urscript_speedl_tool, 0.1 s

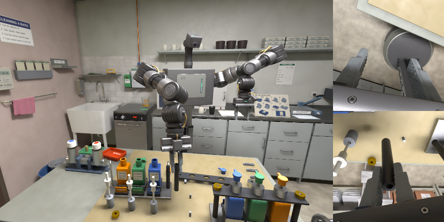R 37 363 540, 4 96 -26, 99 0 17, 17. L 462 291 964, 0 100 0, -100 0 -2, 60. Base. Camera 553, 0 25 97, 100 0 0

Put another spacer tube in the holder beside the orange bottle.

speedl(in_tool([0.086, -0.212, -0.183, -0.01, 0.04, 0.06]), a=5) # right
rq_move(255) # right
speedl(in_tool([0.000, 0.000, 0.000, 0.00, 0.00, 0.00]), a=5) # left
rq_move(116) # left
set_base([0.000, 0.000, 0.00])
